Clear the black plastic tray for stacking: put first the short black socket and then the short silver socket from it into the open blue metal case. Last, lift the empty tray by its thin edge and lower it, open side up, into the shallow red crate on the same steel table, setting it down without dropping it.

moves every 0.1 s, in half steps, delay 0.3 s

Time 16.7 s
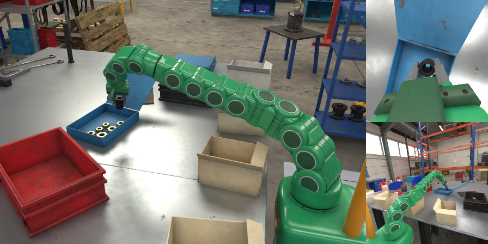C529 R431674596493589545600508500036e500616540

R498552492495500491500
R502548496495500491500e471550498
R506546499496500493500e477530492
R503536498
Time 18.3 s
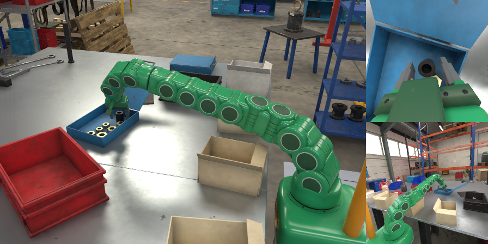C529 R431692594500591541600500500065e494627539

hold
hold
R501498502
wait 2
R501466502503500505503
R501432502506500510500
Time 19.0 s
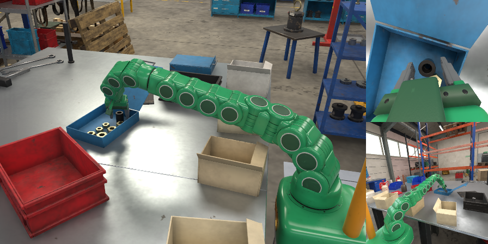C529 R430692594500591541600500500065e493628539

R504408502505496509500
R506398506504492507500
R511396515504488507500
R518396524505486504500
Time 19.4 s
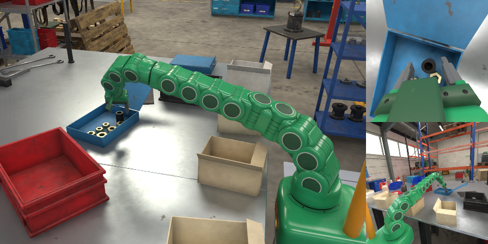C529 R430682594496590544600504500068e495621538

R529404534504484502500
R539418544502484499500
R552428558500482496500
R561446566499480494500
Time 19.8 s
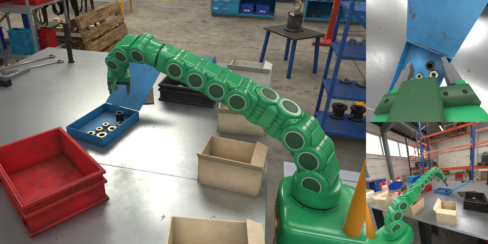C529 R433659598488588546599508510068e502606537

R569464576498480492500
R572480576498480492500
R573494578498478492500
R574498580496478493500
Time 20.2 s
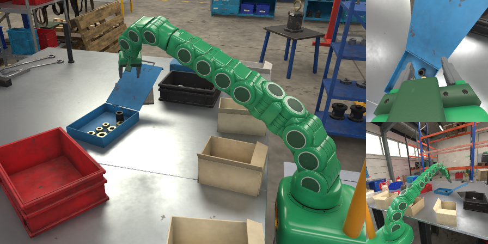C529 R442646609485589544597506523068e512595545

R574500580497478495500
R574500580498476497500
R572498581499476498500
R571500579500478500500
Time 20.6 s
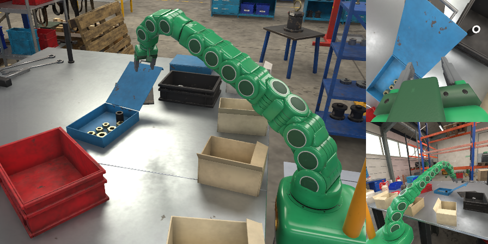C529 R460644628482591538591501540068e523591557

R574504580500478500500
R573508578500478500500
R570518577501480502500
R566532575503480501500
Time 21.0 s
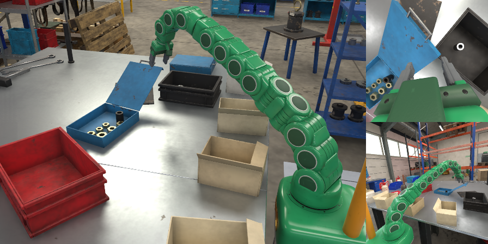C529 R475644645477591534583500556068e535590570

R563550570503482501500
R556568560500482500500e541540555
R542582545499484498500
R534592536499486498500
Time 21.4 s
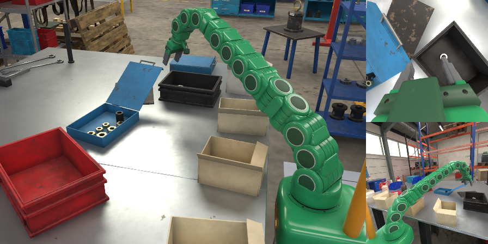C529 R490649661472591530573500569068e547595584

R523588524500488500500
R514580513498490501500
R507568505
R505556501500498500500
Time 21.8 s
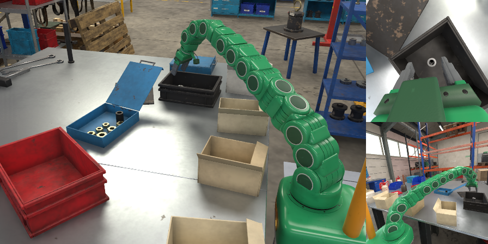C529 R497665670469591527565499576068e554604594

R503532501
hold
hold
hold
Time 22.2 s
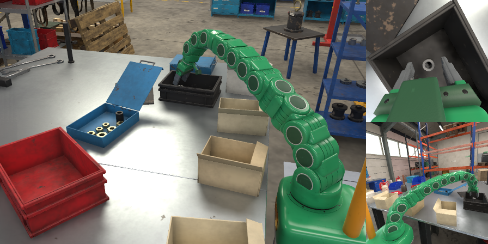C529 R499680672468592524561500579068e556609597

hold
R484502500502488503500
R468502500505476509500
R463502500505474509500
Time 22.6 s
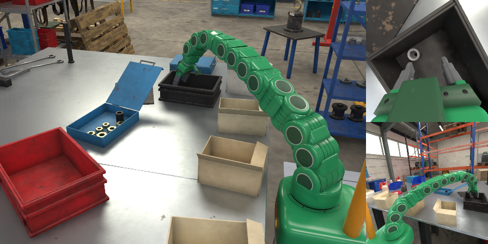C529 R499681672468591525561500579068e555610597

R468502500505472509500
R469508499506472510500
R476516498504472511500
R483528498503474510500
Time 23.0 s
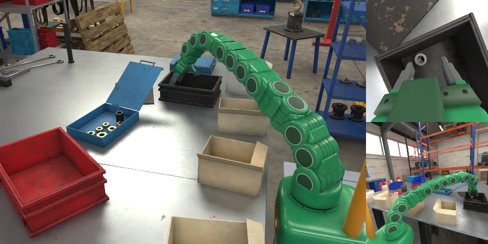C529 R492681671460589521547500588068e555613598

R493538500502480508500
R500538500
R503534501
R503520501500500500500
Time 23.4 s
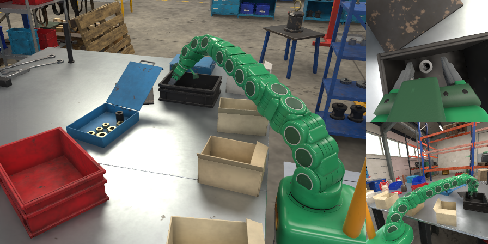C529 R487685671450585515528500596068e556619602

R503508501
hold
hold
R503502501500500500460
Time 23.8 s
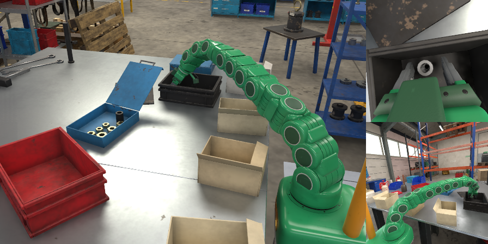C529 R487691671449585514526500597068e556623603

R503502501500500500460
R503500501500500500460
R503500501500500500460
R503500501500500500463
hold
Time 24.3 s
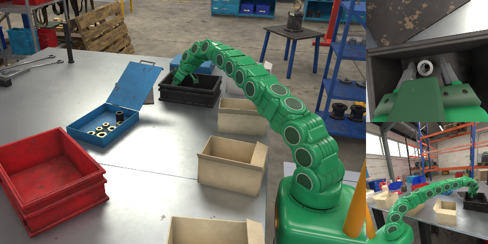C529 R487691671449585514526500597051e556623603

R503496501
R501468502505500504500
R500432504509500508500
R502404503512500509500
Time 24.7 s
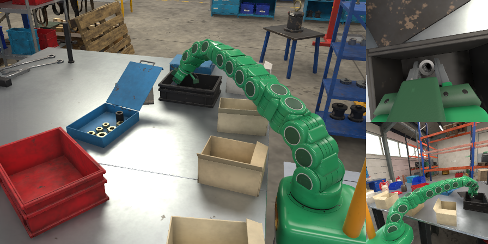C529 R487691671449585514526500597035e556623603

R499390503512498509500
R495390499511498507500
R493390495511498507500
R488390491512498509500
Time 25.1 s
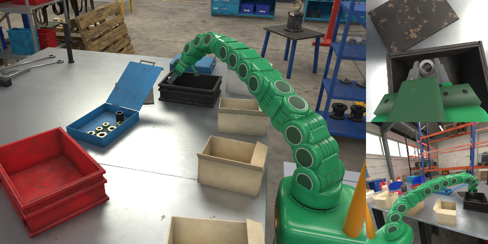C529 R487675671444581520526494596035e559613600

R483394487510498510500
R476398479509498508500
R471398470507498508500
R460408459507498508500
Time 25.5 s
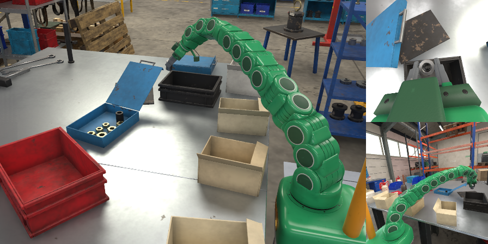C529 R484651669440575526525487596035e561600594

R450422450505498509500
R439440438
R434458434500498504500
R427476427498496504500
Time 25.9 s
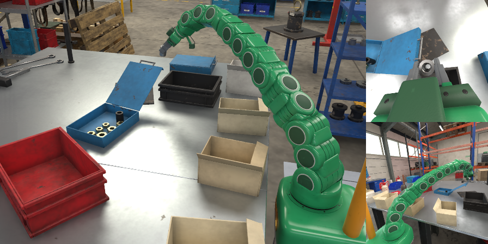C529 R477632663436571529524483596035e559590587

R428490424496498500500
R428496424496498500500
R424498421497496502500
R426500425497496502500
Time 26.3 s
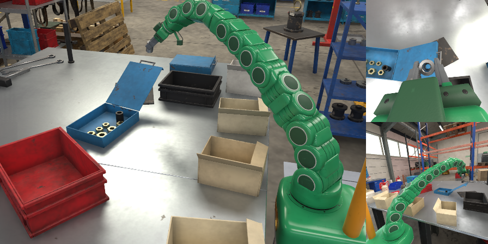C529 R460623646433569527523485596035e551584577

R427500422498498504500
R427500422499498505500
R427504422498496504500
R427518427e448528470
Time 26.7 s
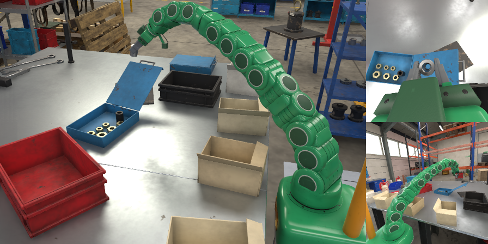C529 R445622631432570524522487597035e541583568

R431532429497498502500
R440550436495498499500
R449566444493498495500
R459586452493498492500
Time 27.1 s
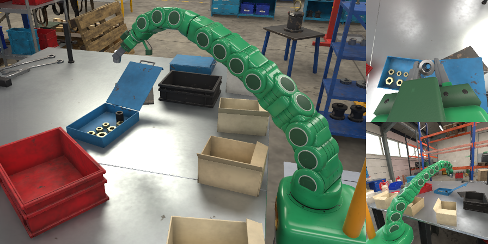C529 R426625612431569522520489597035e531585559

R469598462492498491500
R480602474491498489500
R488600484493498488500
R494594490493498488500
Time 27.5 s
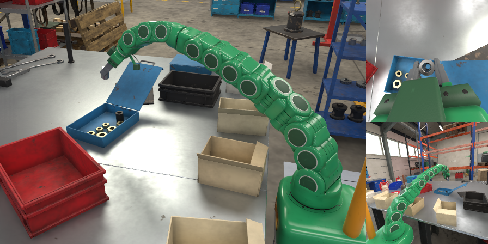C529 R415642599434573518518493598035e520593554

R499586494493498488500
R502572496494500490500
R504556500494500490500
R504534500
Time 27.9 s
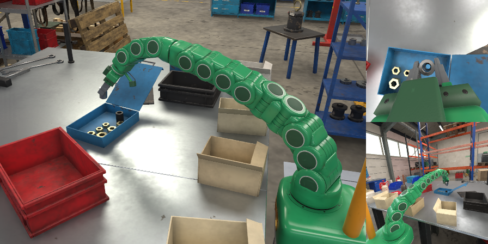C529 R412664596441580512516497599035e513605555

R504514500498500497500
hold
hold
hold
